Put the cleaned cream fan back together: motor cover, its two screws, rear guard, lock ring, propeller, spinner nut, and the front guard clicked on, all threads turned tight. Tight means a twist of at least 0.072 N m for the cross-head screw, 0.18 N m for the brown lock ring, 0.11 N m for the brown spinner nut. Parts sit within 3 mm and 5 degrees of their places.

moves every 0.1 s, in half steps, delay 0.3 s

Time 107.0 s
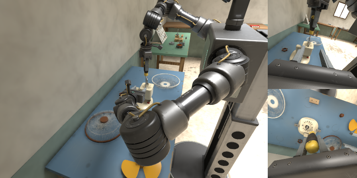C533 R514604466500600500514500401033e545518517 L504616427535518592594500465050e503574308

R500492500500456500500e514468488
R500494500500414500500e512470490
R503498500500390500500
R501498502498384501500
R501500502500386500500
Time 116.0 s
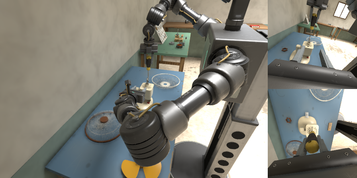C533 R520601481500600500600500501033e555510528 L504616427535518592594500465050e503574308

R502498499498386501500e506486492
R501500502500388500500
R501500502500386500500
R500500500500386500500e506486489
R500498500498386501500
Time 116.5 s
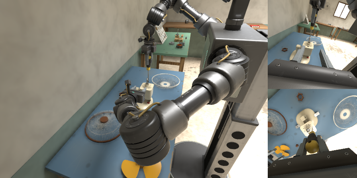C533 R520601481500600500552500585033e557507526 L504616427535518592594500465050e503574308

R501498502498388501500
R501498502500388500500e506484489
R500500503500386500500
R499500498500386500500
R499500498498388501500e507486486
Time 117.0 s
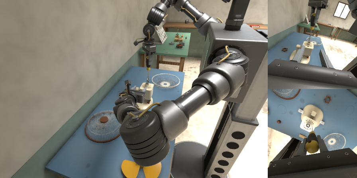C533 R520601481500600499455501589033e558504524 L504616427535518592594500465050e503574308

R500498500498388501500
R501498502500386500500
R500500500500386500500
R500500500500386500500e504484483
R499498498500388500500
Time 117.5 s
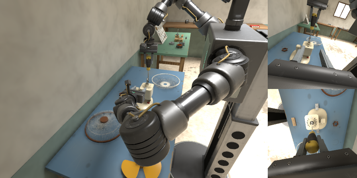C533 R520601481500600499400500509033e560500521 L504616427535518592594500465050e503574308

R500498500500388500500
R500500500498412501500
R500500500498452501500
hold
hold
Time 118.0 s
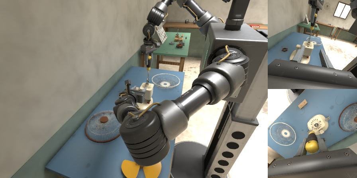C533 R519601481501600500438500422033e561496517 L504616427535518592594500465050e503574308

hold
R502502499
R503506500
R503510500
R502510499
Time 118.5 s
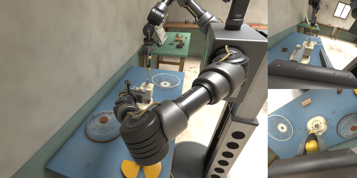C533 R519601481500600499448500415033e561496517 L504616427535518592594500465050e503574308

R500510500
R500510500500506500500
R500508500502544499500e494506500
R500508500500584497500e494510505
R501508502499608498500e493516514
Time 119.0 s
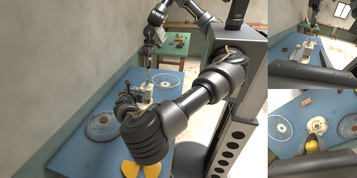C533 R520603481500600500448500415033e560497517 L504616427535518592594500465050e503574308

R501508502499612498500e493518516
R501508502499612498500e493518516
R501508502499612498500
R503508500499614498500
R501508502499612498500
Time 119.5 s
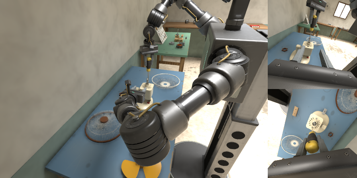C533 R519603481500600500403500477033e559499518 L504616427535518592594500465050e503574308

R501508502499612498500e492516512
R501508502499614498500
R503508500499612498500
R503508500499614498500
R500508500499612498500e492516509
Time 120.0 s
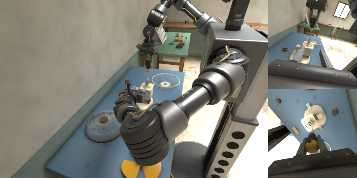C533 R520603481500600500427500569033e558503522 L504615427535518592594500465050e503574308

R500508500499614498500
R500508500499614498500
R502508499499612498500
R501508502499612498500e495516510
R501508502499612498500
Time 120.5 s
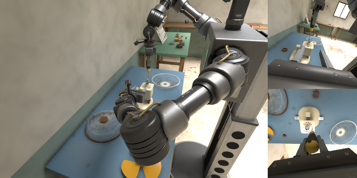C533 R520603481500600500519500598033e556506524 L504615427535518592594500465050e503574308

R500508500499614498500
R502508499500614500500
R500508500499612498500e494516508
R500508500499612498500
R500508500499614498500
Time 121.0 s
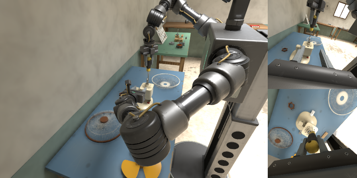C533 R520603481500600500593500538033e555510527 L504615427535518592594500465050e503574308

R500508500499614498500
R501508502499614498500e494516508
R501508502499612498500e495514507
R501506502499612498500e495516507
R500506500499606498500
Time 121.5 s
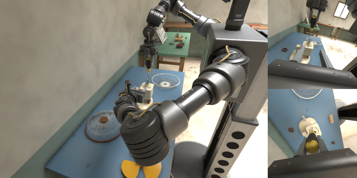C533 R520603481500600500582500443033e554513529 L504615427535518592594500465050e503574308

R500506500499568498500
R500506500499528498500
hold
hold
R501498502
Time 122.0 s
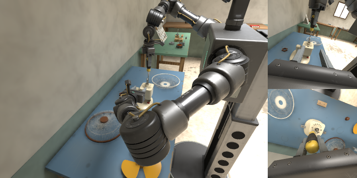C533 R520604481500600500517500401033e553516530 L504616427535518592594500465050e503574308

R501492502499492498500
R501490502500454500500
R502494499500414500500e505482490
R502498499500392500500
R500498500500388500500
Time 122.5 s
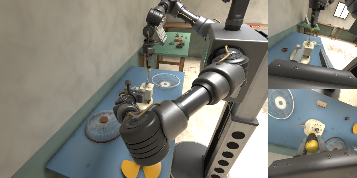C533 R520603481500600499521499402033e553516530 L504616427535518592594500465050e503574308

R500500500500386500500
R501500502500386500500e506484492
R501500502500386503500
R500498500500386503500
R500498500500384500500e505484490
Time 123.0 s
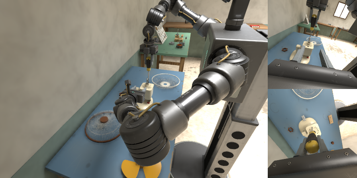C533 R520602481501600500592499462033e554513529 L504616427535518592594500465050e503574308

R500500500500384500500
R500500500500386500500
R501500502500386500500e506486492
R501498502500386500500
R500498500498384501500
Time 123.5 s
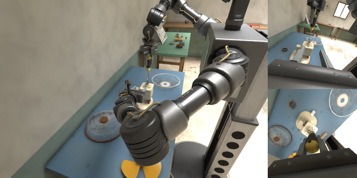C533 R520602481500600500580500560033e556509527 L504616427535518592594500465050e503574308

R500500500498386501500e505486490
R500500500500386500500
R500500500500386500500
R500498500500384500500e506486489
R500500500498386501500
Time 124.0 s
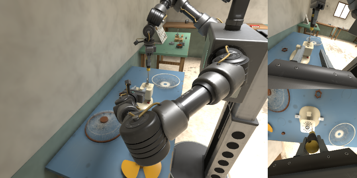C533 R520602481500600500481500598033e557505524 L504615427535518592594500465050e503574308

R500498500498386501500e507484486
R500498500500386500500
R502500499500386500500
R502500499500386500500
R500500500500392500500e507486486
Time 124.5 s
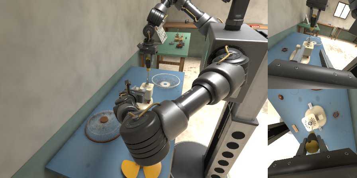C533 R520602481500600499410500544033e558502522 L504615427535518592594500465050e503574308

R500506500500430500500
R500512500500478500500
R500510500500540500500
R501508502499588498500
R501506502499610498500e495514515
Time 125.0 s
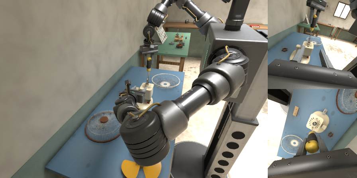C533 R520603481500600500406500465033e559499518 L504616427535518592594500465050e503574308

R501506502499616498500
R501506502499616498500
R501504502499618498500
R501504502499618498500e494514511
R501504502499616498500
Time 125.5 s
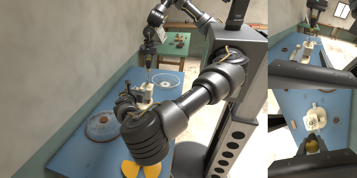C533 R520604481500600500410500543033e558502521 L504616427535518592594500465050e503574308

R502504499500616500500
R502504499502618499500
R502504499499616498500e494516508
R501504502499618498500
R501504502500616500500
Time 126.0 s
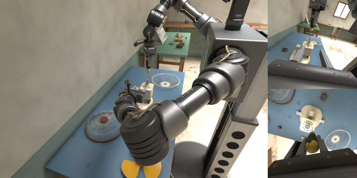C533 R520604481500600500490500599033e557505524 L504616427535518592594500465050e503574308

R501504502500616500500
R500504500499616498500e494516508
R500504500499616498500
R500504500500616500500
R502504499500616500500e494516508
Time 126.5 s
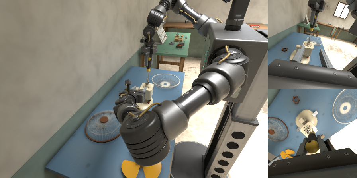C533 R520604481500600500580500560033e555509527 L504616427535518592594500465050e503574308

R500504500499616498500
R500504500499618498500
R500504500499618498500e495514507
R501504502499616498500
R501504502499616498500
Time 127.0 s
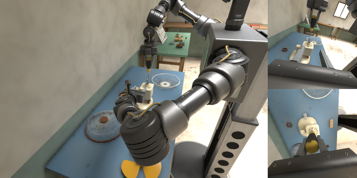C533 R520604481500600500593500463033e554512528 L504615427535518592594500465050e503574308

R500504500499610498500
R500504500499572498500
hold
hold
hold
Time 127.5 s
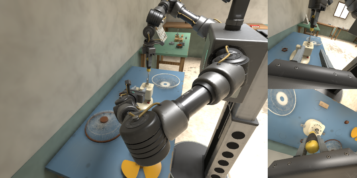C533 R520604481500600500522500402033e553516530 L504616427535518592594500465050e503574308

R500498500
R500492500499494498500e505488496
R500490500500456500500e506484495
R503494500500414500500e505484493
R503498500500390500500
R500498500500386500500
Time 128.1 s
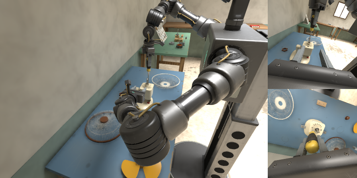C533 R520603481500600499518499402033e553516530 L504616427535518592594500465050e503574308

R500500500500386500500e506484492
R500500500500386500500
R501498502500386503500
R501498502500386503500
R501500502500384500500e506484492
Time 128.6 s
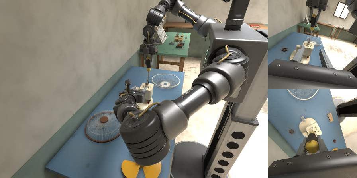C533 R520603481501600500588499453033e554512529 L504616427535518592594500465050e503574308

R500500500500386500500
R500498500500386500500
R500500500500384500500e505484490
R501500502500386500500
R500498500498386501500
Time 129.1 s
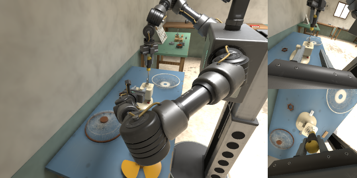C533 R520603481500600500586500550033e556509527 L504616428535518592594500465050e503574308

R500498500498386501500e506486489
R500500500500386500500
R500500500500386500500
R500498500498384501500e506484489
R500498500498384501500
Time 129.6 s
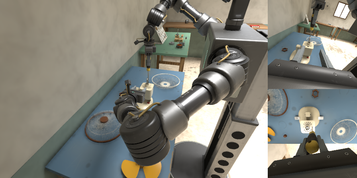C533 R520603481500600500501500600033e557505525 L504616427535518592594500465050e503574308

R500500500500386500500
R500500500500386500500
R500500500500386500500e507486486
R500498500500386500500
R502500499498394501500
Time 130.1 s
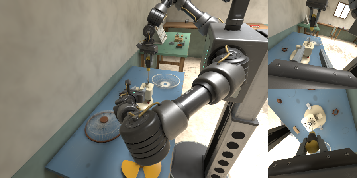C533 R520603481500600500415500553033e558502522 L504616427535518592594500465050e503574308

R502506499498432501500
R501512502500480500500
R498510501500540500500e493506498
R500506500499586498500
R500506500499610498500
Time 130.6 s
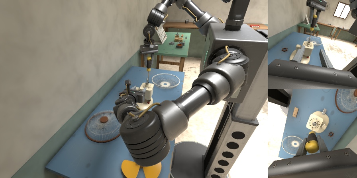C533 R520603481500600499406500466033e559499519 L504616427535518592594500465050e503574308

R501506502499616498500
R501504502499618498500e493516514
R501504502500618500500
R502504499500616500500
R502504499500616500500
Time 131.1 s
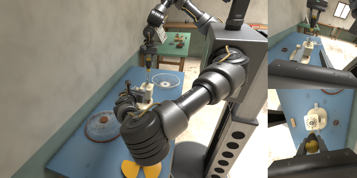C533 R520604481500600500406500533033e558502521 L504616427535518592594500465050e503574308

R500504500499618498500e494516511
R501504502499616498500
R501504502499616498500
R501504502500618500500e495516512
R500504500499616498500
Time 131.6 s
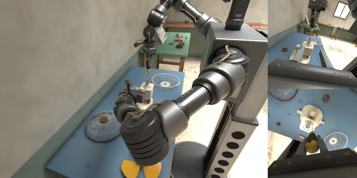C533 R520604481500600500480500598033e557505524 L504616427535518592594500465050e503574308

R500504500500616500500
R500504500500618500500e494516505
R500504500500616500500
R500504500499616498500
R500504500499616498500e494516508
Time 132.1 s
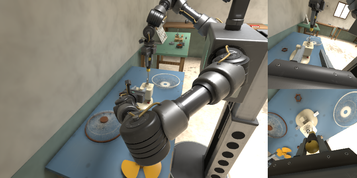C533 R520604481500600500573500568033e555509527 L504616427535518592594500465050e503574308

R501504502499618498500
R501504502500618500500
R500504500500618500500e494516508
R500504500499616498500
R500504500499616498500
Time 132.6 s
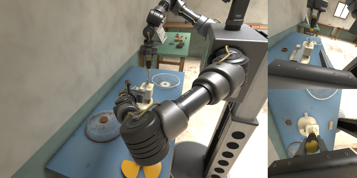C533 R520604481500600500596500473033e554512528 L504615427535518592594500465050e503574308

R500504500499608498500e495514504
R500504500499572498500
hold
hold
hold
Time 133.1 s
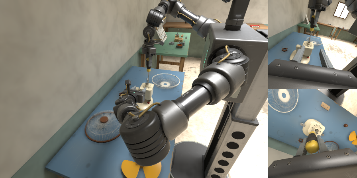C533 R520604481500600500529500404033e553516530 L504616427535518592594500465050e503574308

R501498502
R501492502499494498500
R501490502500456500500
R502494499500414500500
R502498499500392500500e503484492
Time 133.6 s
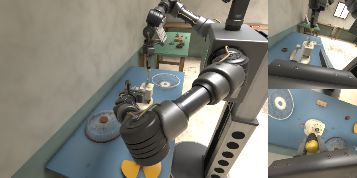C533 R520604481500600500517500401033e553516530 L504616427535518592594500465050e503574308

R500500500500386500500
R500498500501386502500
R500500500500386500500e506484492
R501498502500386500500
R501498502498386501500
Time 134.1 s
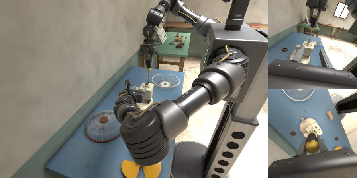C533 R520603481501600500583499444033e554513529 L504616427535518592594500465050e503574308

R500500500498386501500
R500500500500386500500e505484490
R500500500501386502500
R500498500500384500500
R501498502500386500500e506484492
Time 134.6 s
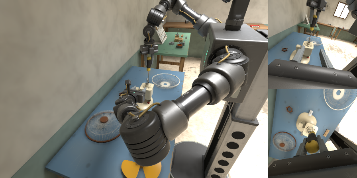C533 R520603481500600499591500541033e555510528 L504616427535518592594500465050e503574308

R500498500498386501500
R500500500498386501500
R501500502500386500500e505486488
R500500500500386500500
R500498500500384500500
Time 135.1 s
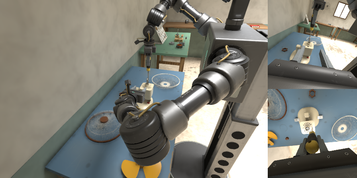C533 R520603481500600499512501599033e557506525 L504616427535518592594500465050e503574308

R500498500498386501500e507484486
R500498500498384501500
R500500500500386500500
R500500500500384500500
R500498500500386500500e507486486
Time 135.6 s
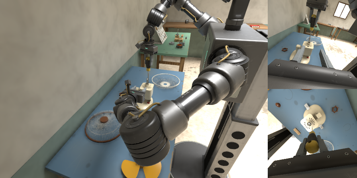C533 R520603481500600500421500562033e558503522 L504616427535518592594500465050e503574308

R502500499500394500500
R502506499500432500500
R500512500500480500500
R500510503500540500500
R501506502499586498500e495510510
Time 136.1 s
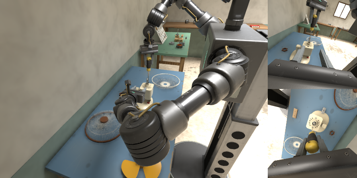C533 R520603481501600500405501470033e559499519 L504616427535518592594500465050e503574308

R501506502500612500500
R503504500500616500500
R501504502500616500500
R501504502499618498500e493516514
R500504500499618498500
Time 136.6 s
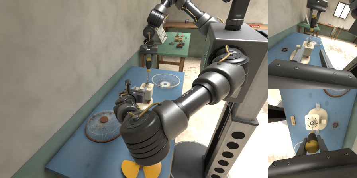C533 R520604481500600500403500524033e558501520 L504615427535518592594500465050e503574308

R500504500499616498500
R500504500499616498500e494518511
R501504502500618500500
R503504500500616500500
R503504500500618500500
